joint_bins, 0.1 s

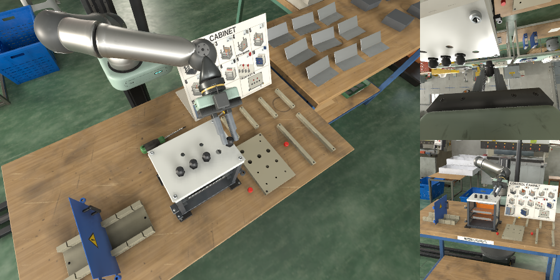R joints 34 57 84 94 62 -65 84, 743 104 278, 86 -14 -49, 16 99 0, 19. Torso joints 516. Base. Camera 935 -81 750, -40 26 -88, 52 86 2

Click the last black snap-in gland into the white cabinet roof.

133 128 128 132 127 130 130 1 128 128 128 128
